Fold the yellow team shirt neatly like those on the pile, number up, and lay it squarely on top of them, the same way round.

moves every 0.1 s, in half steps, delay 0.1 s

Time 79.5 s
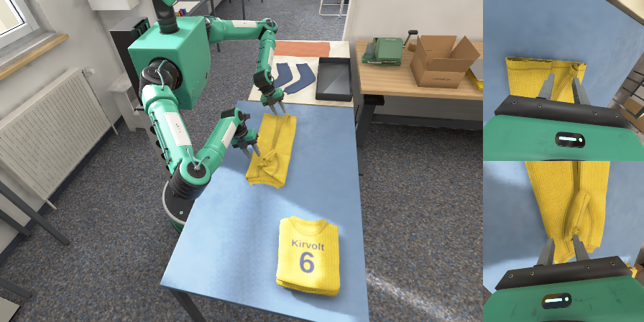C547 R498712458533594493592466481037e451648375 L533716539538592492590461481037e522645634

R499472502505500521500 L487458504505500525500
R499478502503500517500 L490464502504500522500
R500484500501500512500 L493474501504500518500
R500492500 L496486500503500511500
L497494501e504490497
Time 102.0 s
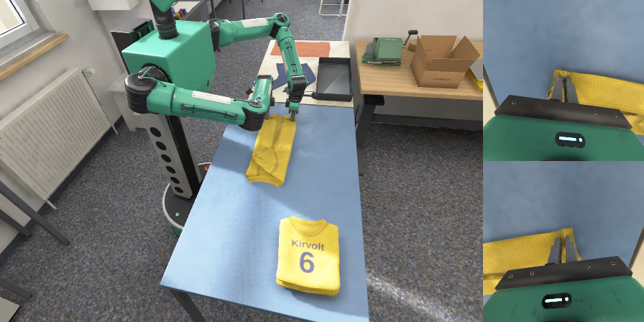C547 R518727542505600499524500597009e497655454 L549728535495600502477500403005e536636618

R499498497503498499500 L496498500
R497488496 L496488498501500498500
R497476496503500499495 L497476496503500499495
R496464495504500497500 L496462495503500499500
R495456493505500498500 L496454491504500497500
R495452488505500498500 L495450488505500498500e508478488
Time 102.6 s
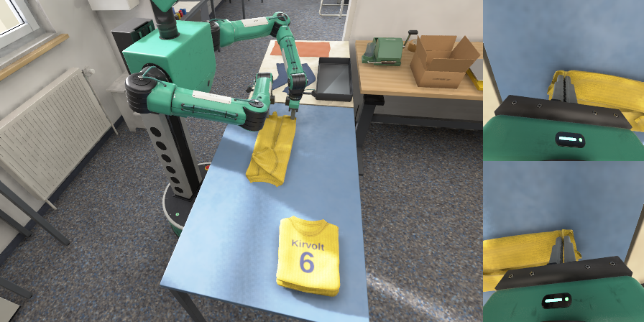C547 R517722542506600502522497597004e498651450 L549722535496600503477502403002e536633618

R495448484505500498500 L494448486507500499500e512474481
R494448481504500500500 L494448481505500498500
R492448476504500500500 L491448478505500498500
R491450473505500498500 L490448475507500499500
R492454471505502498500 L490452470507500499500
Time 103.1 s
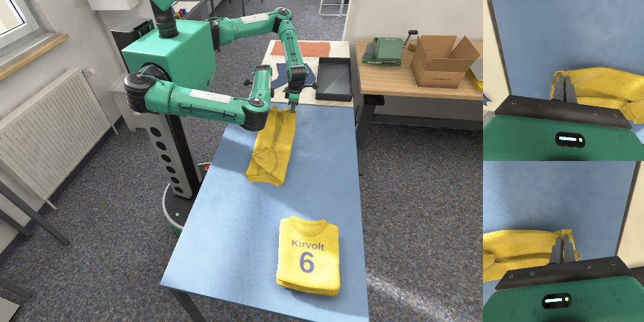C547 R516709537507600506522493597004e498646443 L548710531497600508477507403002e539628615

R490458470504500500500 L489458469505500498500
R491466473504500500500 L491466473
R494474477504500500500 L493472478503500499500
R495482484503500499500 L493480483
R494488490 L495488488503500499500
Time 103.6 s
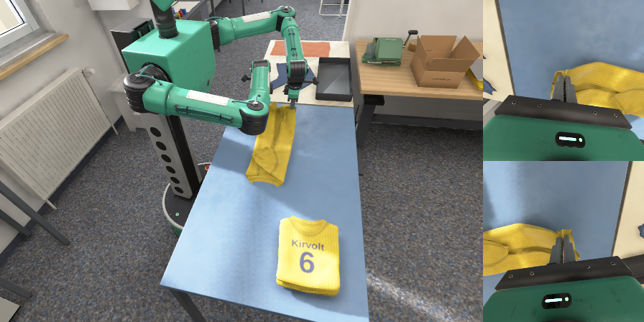C547 R515698530508599511523487597004e497641432 L546699523498599512477512403002e543624606

R496494495 L496494494
hold
hold
R496498498
hold
R497496496 L496496498
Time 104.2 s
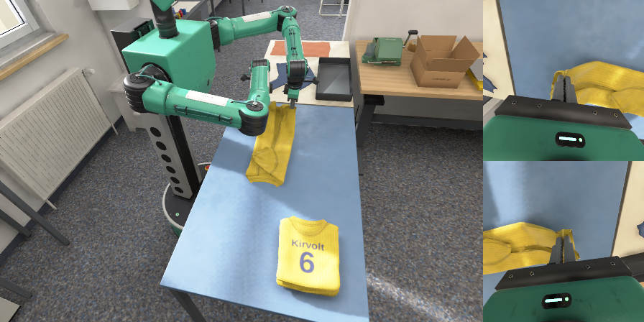C547 R514697529508599511523487597004e497640431 L546698522498599513477513404002e543624605

R496488494 L496488494
R495480488502502501500 L497480487502500501500
R491476482503502499500e497498489 L494476481e507484477
R490476475503500499500 L492476476503500499500
R491474469504500500500 L489472469505500498500
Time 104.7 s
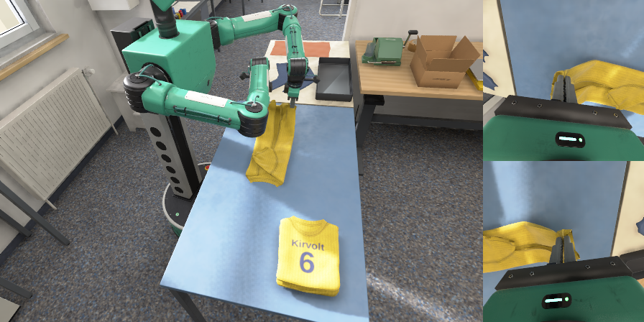C547 R513693525508599512523486596004e496639427 L545693518498599515477514404002e545621601

R490470463505500498500 L487470464
R487468460505500498500 L488468458505500498500
R484470456504500500500 L487468455505500498500
R486474452504500500500 L484472452505500498500
R486474452505500498500 L484474452505500498500
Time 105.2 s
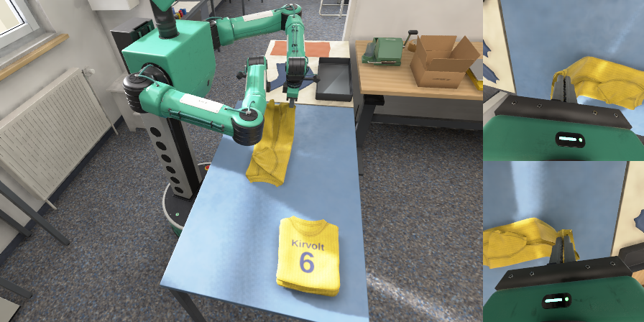C547 R510685514509598517523481595004e492636413 L542686507499598520477519405002e548617588

R485476450505500498500 L485476450505500498500
R485480450505500498500 L485480450504500500500e506484440
R485486450504500500500 L485484450504500500500e504488439
R483490449504500500500 L486488448505500498500e502494434
R483494449505500498500 L483494449505500498500
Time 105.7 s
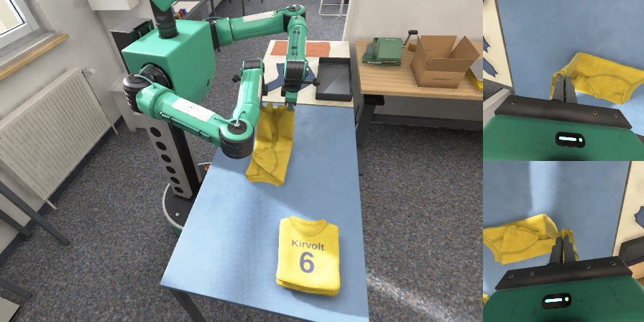C547 R507680500511597522523476594004e483635398 L539681493500597524477524406002e549614571

R486496448505500498500 L483496449504500497500
R486500448504500500500 L483500449504500497500
R485504450504500500500 L485502450505500498500
R484506452505500498500 L485506450505500498500
R486508452505500498500 L487508451505500498500
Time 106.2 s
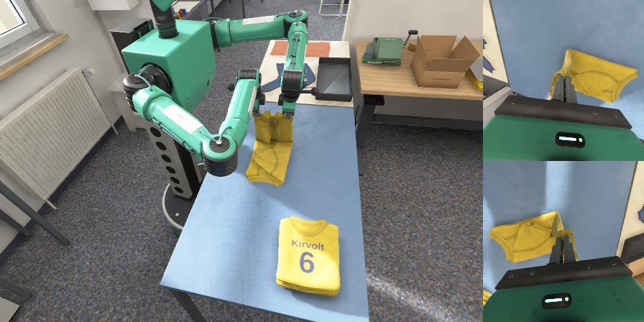C547 R503681486512596527522471593004e470637383 L535682479501596529478529407002e548615554

R486512452504500500500 L486512452505500498500
R486516452504500500500 L485514454504500497500e486508439
R486518457505500498500 L487518455504500497500e485508445
R488520458505500498500 L488520458503500499500e484512447
R488524458505500498500 L487524460504500500500
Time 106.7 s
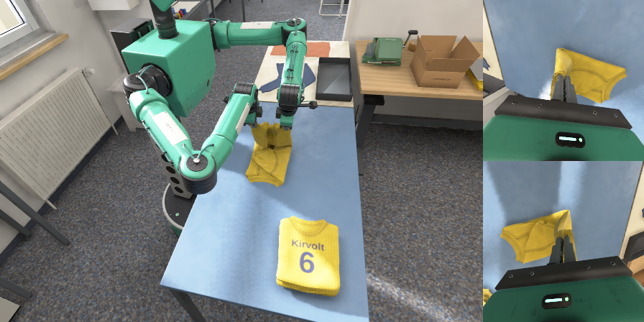C547 R500686472513594532522466592004e455641371 L532686465502594533478533408002e545617538

R489526461504500500500 L489526461505500498500
R489528465504500500500 L488528462504502497500
R489532465505500498500 L489530465504502497500
R490532468 L491532469505500498500
R490534470504500497500 L490534470505500498500
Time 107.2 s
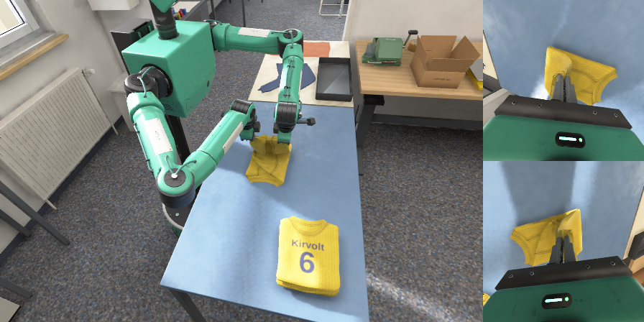C547 R497694462514592536521462590004e440645364 L529695455504592538478538410002e539623524

R491538473505502498500 L491538473504500497500
R492538476505502498500 L492540476504500497500
R493540478504500500500 L493540478503500499500e475524460
R494540481503500499500 L494540481503500499500
R494540486 L495538484
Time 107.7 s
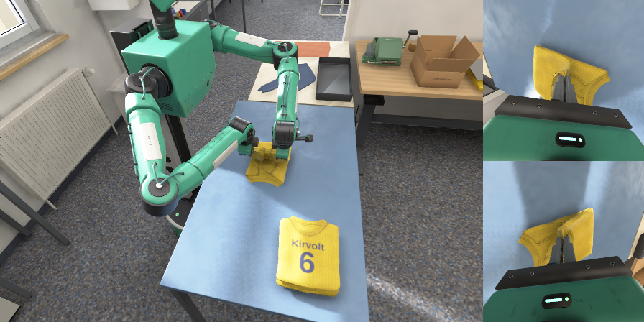C547 R495705454515590540521458588004e429649361 L527706447505591542479542412002e533630514

R495540488500500500500 L495540488
R497536492 L497536492
R498532495 L498532495
R497530496 L497528496
R496528498 L496528498
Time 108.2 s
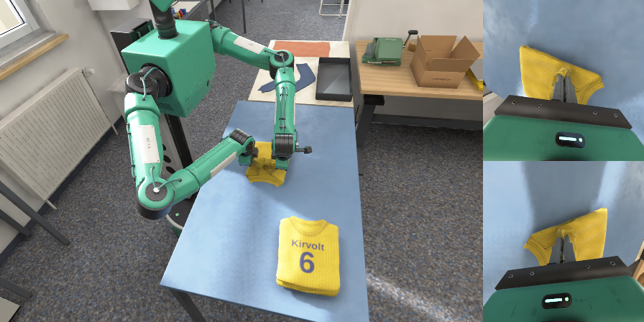C547 R495716451515590540521458588004e425653362 L526716444505591542479542412002e529637510

R497524501 L497526501
R497520501 L499522502
R499516502 L499516502
R499510502 L499510502
R499504502
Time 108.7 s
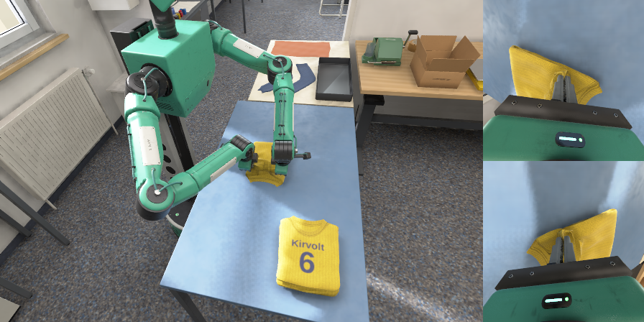C547 R494721451515590540521458588004e425655362 L526722444505591542479542412002e528641509

hold
hold
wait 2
R499498506e505494498 L500498504
R501498507
L500498504
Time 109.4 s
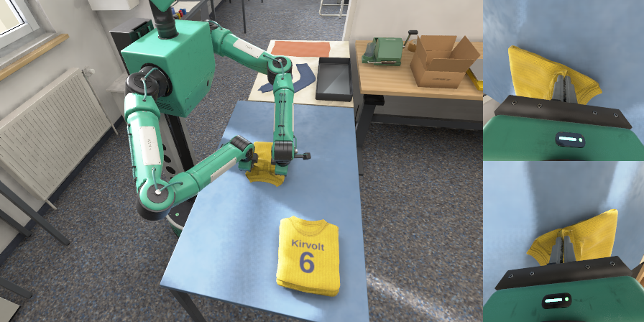C547 R495721451515590540521458588004e426654362 L526722444505591542479542412002e528641509

hold
hold
R498500499498500499515 L498498499499500502514
R497500496496500500520 L497498496496500503522
R496498491492500503500 L496498494492500503500e502496501
R495498488489500503500 L497498489488500501500
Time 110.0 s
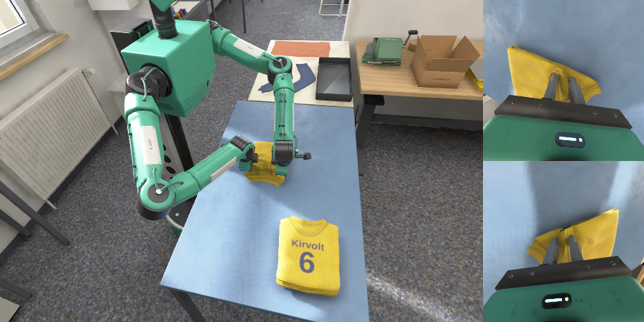C547 R494722450515591538521460589024e426654362 L526722443504591540478540411024e528640510

R496500487487500503500 L496498487487500503500
R496500487486498502500 L494500486487500504500
R495500484485498503500 L495502484485500503500
R494500481487500504500 L494500481486500502500
R493500478487500503500 L493500478487500503500
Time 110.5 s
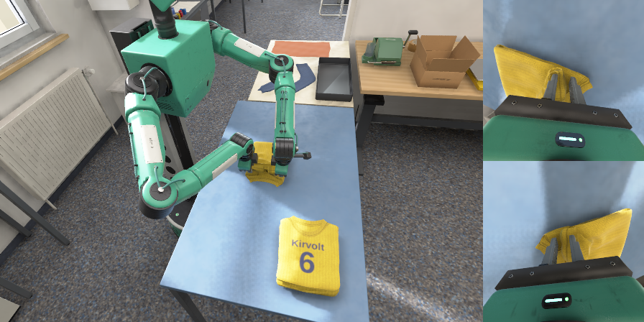C547 R493722446512596526522472593024e428652362 L525723439501596529477528407024e530641512

R493500478486500502500 L493500478487500503500
R493500478487500503500 L493500478487500503500
R493500478489500503500 L493500478489500503500
R494502477490500502500 L493502478490500502500
R494502477492500503500 L493500478490500502500
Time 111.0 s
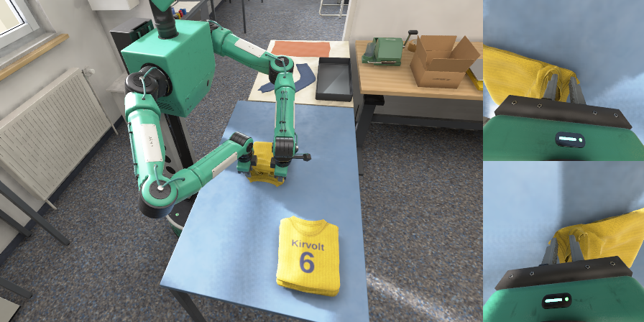C547 R492722439509598516522483596024e428651361 L523723432498598518477517404024e529642511

R493500478492500503500 L492498480493500501500
R494498481 L494498481495500502500
R493496483496500500500 L496496482495500502500
R495492484495500502504 L495492484496500500504e491494487
R495484488495500502500 L495484488496500500500
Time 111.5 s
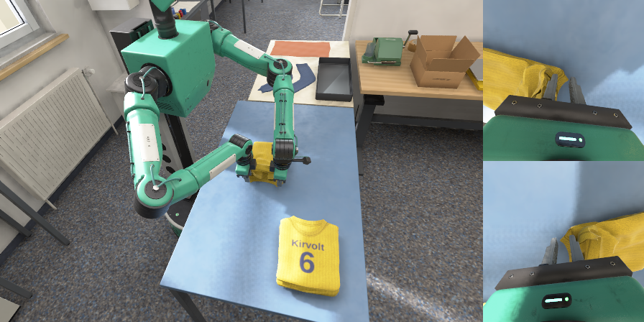C547 R490723433508599510523488597025e425649360 L522723426497599512477511403024e527643509

R497476492496500500504 L497476492495500502504
R498470495495500502500 L497468496495500502500
R498466499495500502504 L498464499496500500504
R500460504496500500500 L500460504496500500500
R501460507496500500504 L501458507495500502504
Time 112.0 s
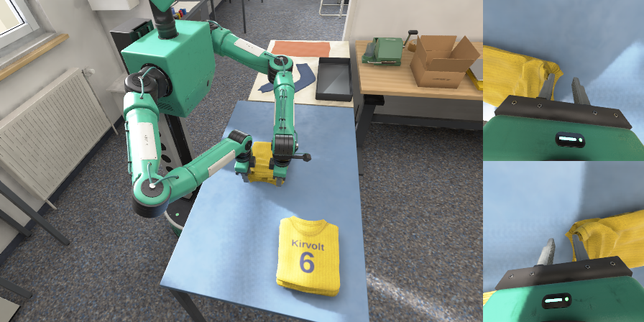C547 R490715431507600506523493597036e426645359 L521716424497600508477507403036e529638511

R502464510495500502500 L500464509495500502500
R501470512495500502500 L501472512
L501482507497500501500
R499494502 L498492504
hold
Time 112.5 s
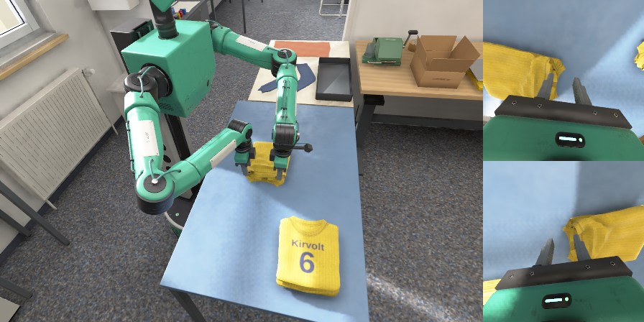C547 R490708433506600502523496597040e429643360 L522709425496600505477503403040e532636514

hold
R505498507500500500497 L502500510500500500497
R513498514499500497493 L503502515500500500494
R520500519497500496500 L508504520499500502500e508498511
R522502523496500495494 L509506522499500502494
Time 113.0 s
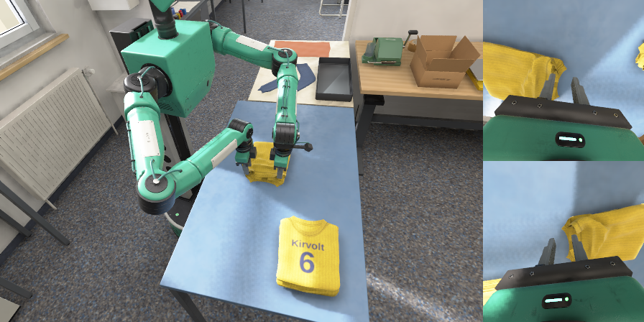C547 R492708434507600502523496597033e432644361 L522709427495600505477504403034e534636517

R524506523496500495500 L510508525496500503500
R524508523496500494494e535504515 L508512529498500504495
R524508523496500494500 L509512527499498502500
R521510520496500494495 L506514523497498501495
R516514517496500494500 L504516518496500503500
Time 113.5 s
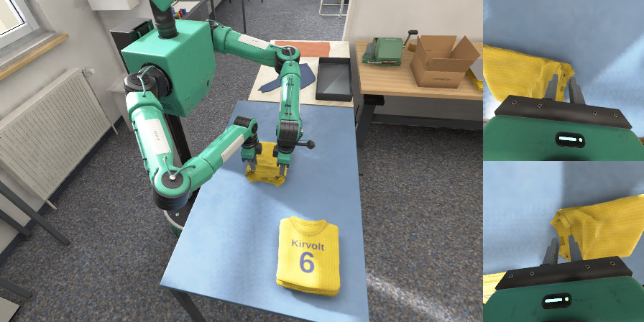C547 R499710440512599498523499597016e441646365 L525713434493600503477501403018e537637524

R515514514496502494500 L503518515
R512516511 L503520513
R508522511 L503522513
R506528510 L502524510
R506530510 L502526510
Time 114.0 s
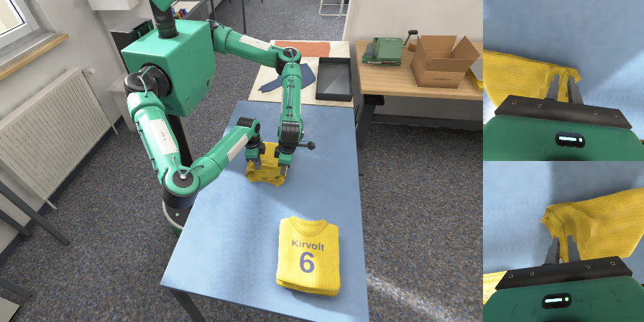C547 R503716443515599496524500597016e445650368 L526719437492600502477500403018e538641526

R504528506 L501524507
R502524505 L500520504
R500518504 L498512504
R499512502 L498508504
R499506502 L499504502
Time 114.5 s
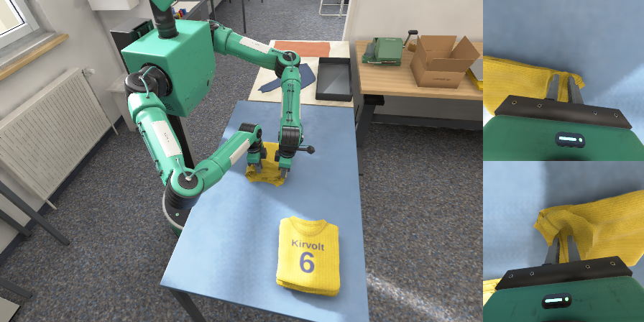C547 R504723444515599497524500597016e445653369 L527724438492600502477500403018e538644527

hold
hold
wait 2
L498500504
hold
L499500502
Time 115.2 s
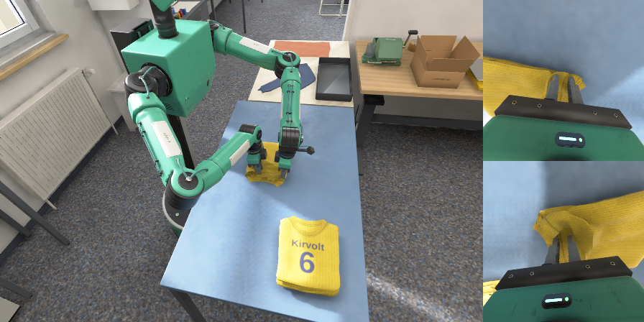C547 R504724444515599497524500597016e445653369 L527725438492600502477500403018e537645527

L499500502
hold
hold
L499500502
hold
L499500502
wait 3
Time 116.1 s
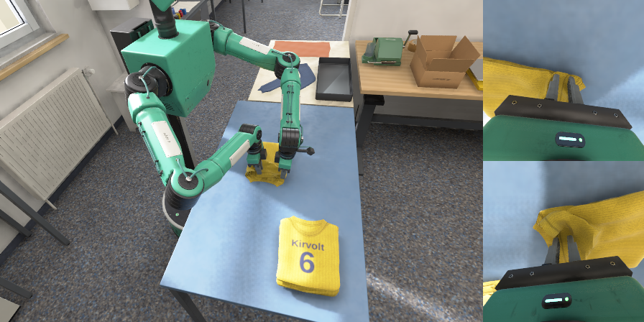C547 R504724444515599497524500597016e445653369 L527726438492600502477500403018e537645526

R494498504500498500500 L498500504
R489498503
R485500503
R484500505
R484500505 L499500502
R481498506
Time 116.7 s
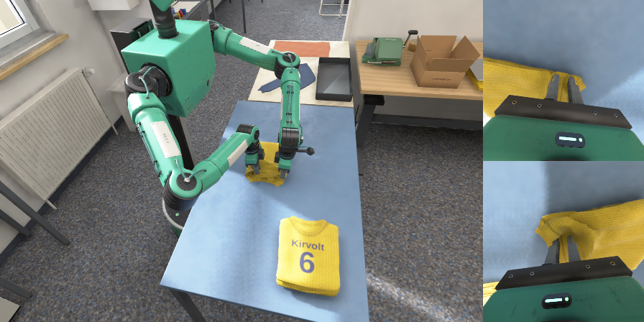C547 R501724444515599497523500597016e444654369 L526726438492600502477500403018e537645526

R481498506 L499500502
R481498506
R481498506 L498500504
R481498506
R482500504 L501500503
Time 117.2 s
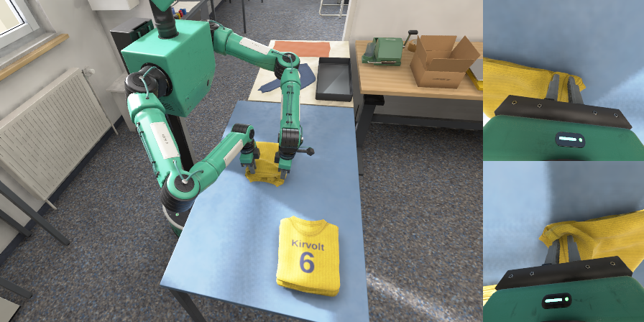C547 R496724445515599497523500597016e442654368 L526726438492600502477500403018e537645526

R481498506 L499500502
R481498506 L499500502
R481498506
R481498506
R481498506 L498500504
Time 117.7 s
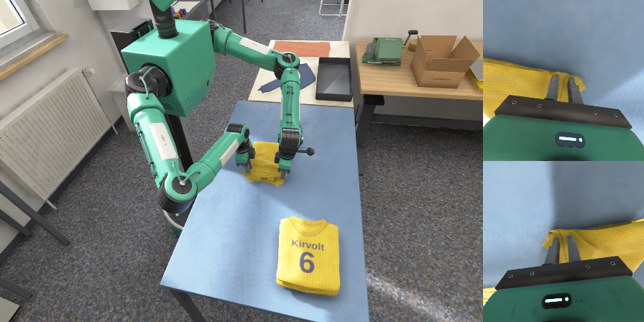C547 R491724446515599497523500597016e440655367 L527727438492600502477500403018e537646526

R482500504
R481500506 L499500502
R481498506 L499500502
R482494504
R484490505
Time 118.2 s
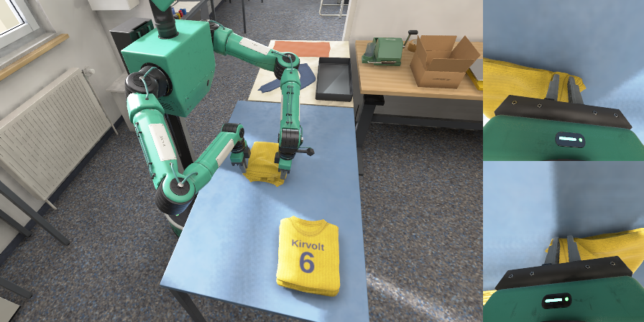C547 R486724447515599497523500597016e438656367 L526727438492600502477500403018e537646526

R486486506 L499502502
R489478503
R492470503
R496464503
R498464504
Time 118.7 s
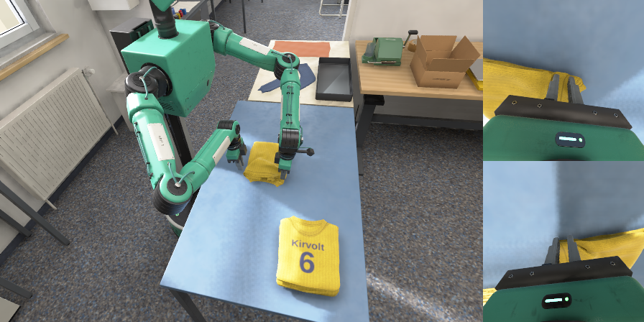C547 R483718448515599497523500597016e437653366 L527727438492600502477500403018e537646526

R499470502
R499480502
R499490502
hold
R499498502
